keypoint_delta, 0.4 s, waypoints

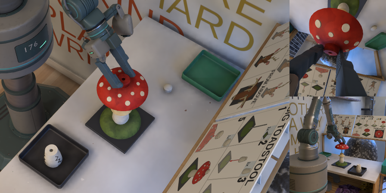R 42 1053 748, 57 70 -42, 59 0 81, 41. Camera 1317, 7 84 54, 100 -8 0

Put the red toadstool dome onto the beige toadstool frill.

R500527499504499507496499497
